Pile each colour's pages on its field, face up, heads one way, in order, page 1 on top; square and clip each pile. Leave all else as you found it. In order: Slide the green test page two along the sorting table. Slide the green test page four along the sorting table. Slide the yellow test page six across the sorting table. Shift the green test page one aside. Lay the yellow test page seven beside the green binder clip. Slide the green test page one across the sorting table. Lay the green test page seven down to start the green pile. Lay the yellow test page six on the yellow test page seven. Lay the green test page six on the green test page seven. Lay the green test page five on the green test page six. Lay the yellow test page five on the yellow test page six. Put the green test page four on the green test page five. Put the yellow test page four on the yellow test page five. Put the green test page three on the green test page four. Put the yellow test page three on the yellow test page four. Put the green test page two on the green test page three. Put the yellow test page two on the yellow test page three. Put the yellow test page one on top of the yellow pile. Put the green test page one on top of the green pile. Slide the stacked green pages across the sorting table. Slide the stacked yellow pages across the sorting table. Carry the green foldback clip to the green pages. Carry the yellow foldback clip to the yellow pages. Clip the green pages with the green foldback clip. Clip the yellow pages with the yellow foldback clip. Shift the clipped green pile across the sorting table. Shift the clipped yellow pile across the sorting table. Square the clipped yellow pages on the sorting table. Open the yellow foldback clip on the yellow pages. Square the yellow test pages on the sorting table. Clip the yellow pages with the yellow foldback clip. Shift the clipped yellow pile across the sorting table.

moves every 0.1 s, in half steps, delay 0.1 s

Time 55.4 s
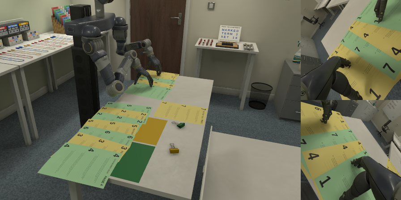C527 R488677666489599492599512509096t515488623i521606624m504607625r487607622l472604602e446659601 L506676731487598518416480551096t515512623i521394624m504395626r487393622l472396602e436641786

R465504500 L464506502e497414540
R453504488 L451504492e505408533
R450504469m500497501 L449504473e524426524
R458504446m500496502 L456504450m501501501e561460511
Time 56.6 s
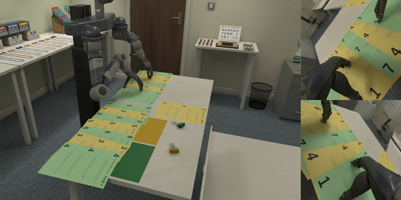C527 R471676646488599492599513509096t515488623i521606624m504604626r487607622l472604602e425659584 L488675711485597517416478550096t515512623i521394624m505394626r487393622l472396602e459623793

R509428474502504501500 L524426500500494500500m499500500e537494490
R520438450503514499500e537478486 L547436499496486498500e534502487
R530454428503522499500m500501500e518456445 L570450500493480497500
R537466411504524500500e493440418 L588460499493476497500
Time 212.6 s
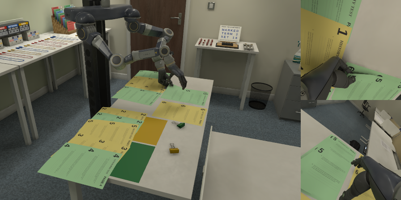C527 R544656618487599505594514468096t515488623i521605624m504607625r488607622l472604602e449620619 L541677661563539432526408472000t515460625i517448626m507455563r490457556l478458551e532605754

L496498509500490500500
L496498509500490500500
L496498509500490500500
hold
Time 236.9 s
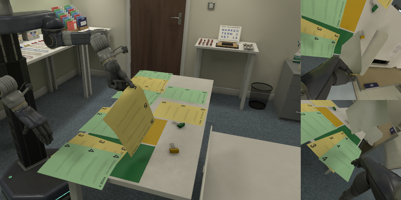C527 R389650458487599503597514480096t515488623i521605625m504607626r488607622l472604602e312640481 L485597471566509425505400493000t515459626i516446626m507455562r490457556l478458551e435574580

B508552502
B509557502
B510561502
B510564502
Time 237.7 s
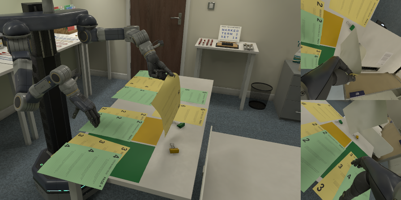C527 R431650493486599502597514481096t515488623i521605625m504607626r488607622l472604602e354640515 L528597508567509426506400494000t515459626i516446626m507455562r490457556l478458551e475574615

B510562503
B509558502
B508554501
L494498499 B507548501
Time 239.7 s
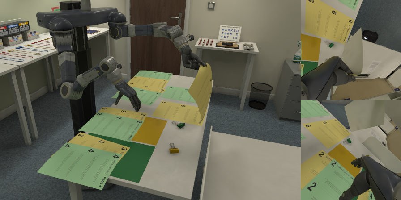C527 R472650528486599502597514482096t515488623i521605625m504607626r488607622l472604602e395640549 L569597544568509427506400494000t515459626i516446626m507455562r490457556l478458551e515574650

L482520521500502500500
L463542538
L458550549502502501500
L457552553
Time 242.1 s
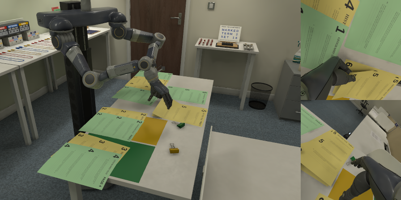C527 R518655550486599505595515471096t515488623i521605625m504607626r488607622l472604602e426625556 L527672599562538431525407472000t515459626i517447626m507455562r490457556l478458551e513603695

R544502524 L493520506
R512500507501502498500
hold
R495498498
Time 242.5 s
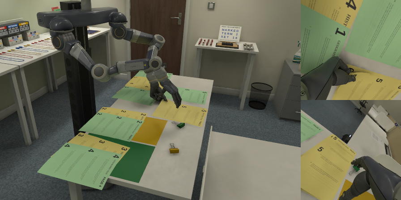C527 R529656555486599504594515468096t515488623i521605625m504607626r488607622l472604602e434618561 L527677600561539431526408471000t515459626i517447626m507455562r490457556l478458551e512606695

hold
hold
hold
L495498502500490500500
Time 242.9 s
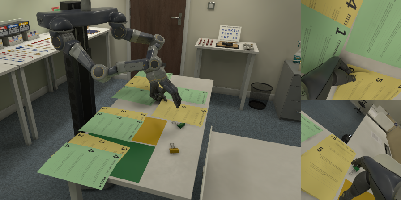C527 R528656555486599505594514468096t515488623i521605625m504607626r488607622l472604602e434618561 L526677600561539431526408471000t515459626i517447626m507455562r490457556l478458551e512606695

L491498505500482500500
L492498503500488500500
hold
L497498501500498500500
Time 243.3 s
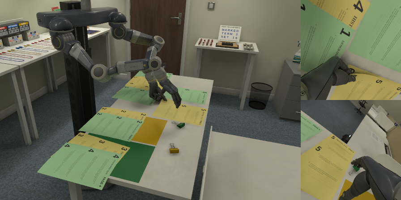C527 R528656555486599505594514468096t515488623i521605625m504607626r488607622l472604602e434618561 L526677601567539436528408473000t515459626i517447626m507455562r490457556l478458551e511608694

hold
hold
hold
hold
L499498502501510498500
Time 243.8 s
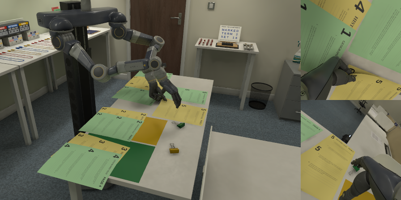C527 R528656555486599505594514468096t515488623i521605625m504607626r488607622l472604602e434618561 L526677601567539437529408474000t515459626i517447626m507455562r490457556l478458551e511608694

L499498502501518498500
L497498501500512500500
L497498501
hold
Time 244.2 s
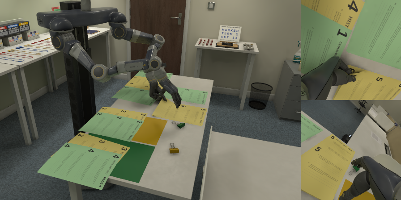C527 R528656555486599505594514468096t515488623i521605625m504607626r488607622l472604602e434618561 L526676601562539432526408471000t515459626i517447626m507455562r490457556l478458551e511606696

hold
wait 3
L496500500500496500500
L494500499500494500500
L496498498500494500500
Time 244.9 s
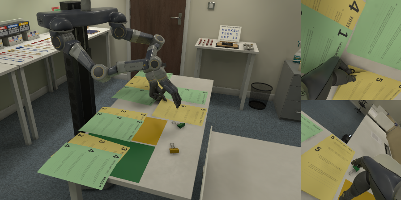C527 R528656555486599505594514468096t515488623i521605625m504607626r488607622l472604602e434618561 L525677601563539433527408472000t515459626i517447626m507455562r490457556l478458551e511606696

hold
L497498501500500500500
hold
hold
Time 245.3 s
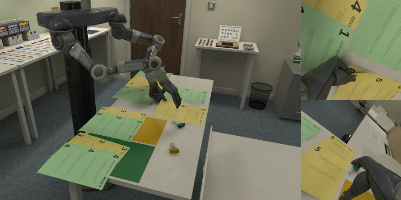C527 R528656555486599505594514468096t515488623i521605625m504607626r488607622l472604602e434618561 L525676601564539434527408472000t515459626i517447626m507455562r490457556l478458551e511607695

Lt501486496i502509497m500500501l500500501
L498498499t500495498i500502499m500501505r500501504l500500503
Lt500507499i499493500m500501509l501502507
Lt499511498i497486500m499499508r500501505l501502505
Lt500511498i498486499m499500506l500501503
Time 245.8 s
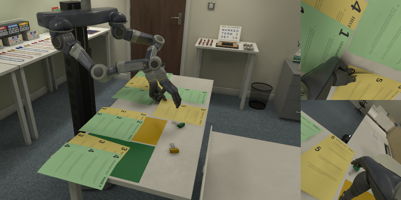C527 R528656555486599505594514468096t515488623i521605625m504607626r488607622l472604602e434618561 L525676601564539434527408472000t515461626i516447626m507456567r490458559l478459554e511607695

Lt500508499i499492499m500500505r500500502l500500502
Lt500503500m500501505r500500502
Lm500500504r500500502
L496502500i499495501r500500502l500500501
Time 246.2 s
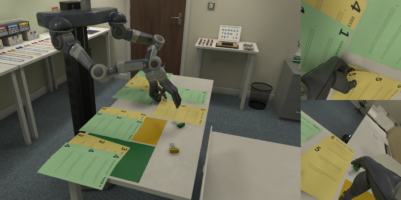C527 R528656555486599505594514468096t515488623i521605625m504607626r488607622l472604602e434618561 L526676601564539434527408472008t515471624i516439624m506458574r490459563l478460558e511606695

L498500499i499494501m500498502r500500502
L498498499
L498496499i499494502m500498501l501500501
L496496498r500501501
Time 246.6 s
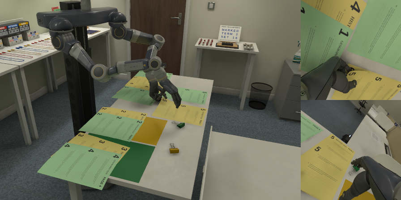C527 R528656555486599505594514468096t515488623i521605625m504607626r488607622l472604602e434618561 L526675601564539434528408472010t515471625i515436625m506457576r490459565l478460559e512606695

L496494498m500500499l501501501
hold
L497496501i500500499
L492494508502500501500i500502499
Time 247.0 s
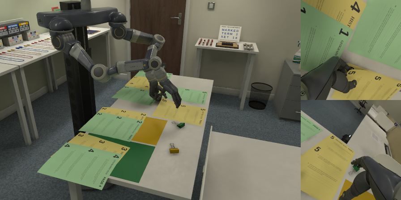C527 R528656555486599505594514468096t515488623i521605625m504607626r488607622l472604602e434618561 L526675601564539434527408472012t515471625i515433626m506456575r490460566l479461560e512606695

L482492521508500506500i500503499m500500499
L475490531511500509500
L475488533512500512500i500501500
L475482533510500511500
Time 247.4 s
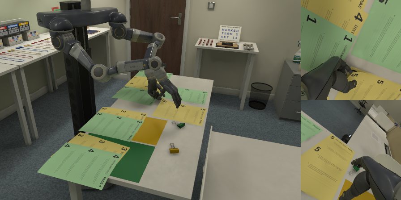C527 R528656555486599505594514468096t515488623i521605625m504607626r488607622l472604602e434618561 L522673606562546436532411466010t515471625i515435625m507456574r490460566l479461560e512602696

L473466532507500505500
L472450534
L471440535502500501500
L476450529
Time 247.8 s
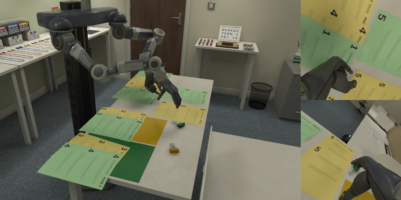C527 R528656555486599505594515468096t515488623i521605625m504607626r488607622l472604602e434618561 L516665614560552438536414463011t515471625i515435626m507456574r490460566l479461560e512596701

L488474512
hold
hold
hold
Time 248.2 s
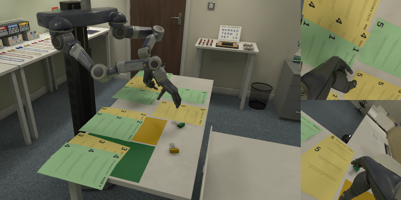C527 R528656555486599505594515468096t515488623i521605625m504607626r488607622l472604602e434618561 L514660616559552439536415462011t515471625i515435626m507456574r490460566l479461560e511591705

hold
hold
B500497500
B500491500
B501484500
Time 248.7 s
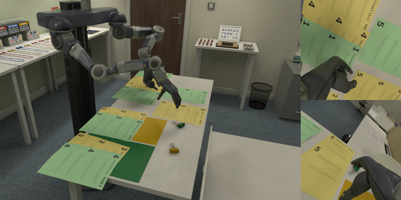C527 R528656555486599504594515468096t515488623i521605625m504607626r488607622l472604602e434618561 L514660616559552439536415463011t515471625i515435626m507456574r490460566l479461560e511591705

B502477499
B502471499
B501465499
B502459499
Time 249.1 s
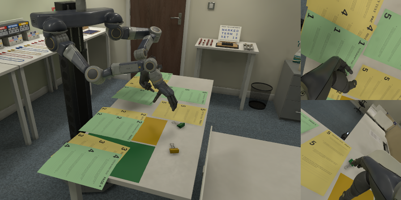C527 R521656545486599505594515468096t515488623i521605625m504607626r488607622l472604602e427618553 L507660606559552438536415462011t515471625i515435626m507456574r490460566l479461560e506591696

B502454499
B503449499
B503445499
B503441499
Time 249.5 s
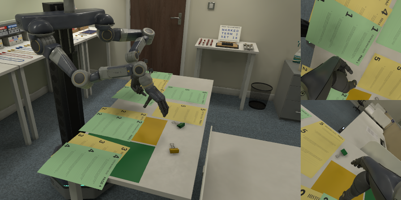C527 R508656528486599505593514467096t515488623i521605625m504607626r488607622l472604602e415618537 L494660589559552438536415462011t515471625i515435626m507456574r490460566l479461560e493591680

B503437499
B503434498
L496498500 B503432498
B504431498
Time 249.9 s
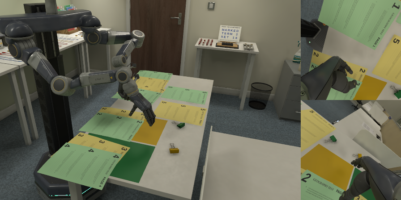C527 R490656505486599505593514467096t515488623i521605625m504607626r488607622l472604602e398618515 L476660566559552438536415462011t515471625i515435626m507456574r490460566l479461560e476591658

B504430499
B504430499
B504430498
B503430498
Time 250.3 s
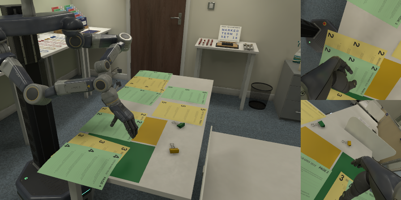C527 R470656479486599505593515467096t515488623i521605625m504607626r488607622l472604602e378618490 L457660541559552438535415462011t515471625i515435626m507456574r490460566l479461560e457591633

B503432499
B503435499
B503438498
B503441498
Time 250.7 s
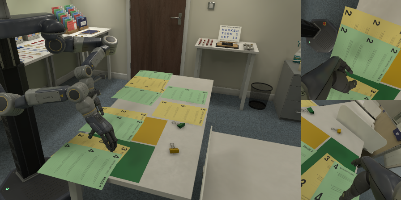C527 R451656455487599505593514466096t515488623i521605625m504607626r488607622l472604602e359618466 L438660517558552438535415462011t515471625i515435626m507456574r490460566l479461560e439591608

B503445499
B503449499
B503454499
B502460499
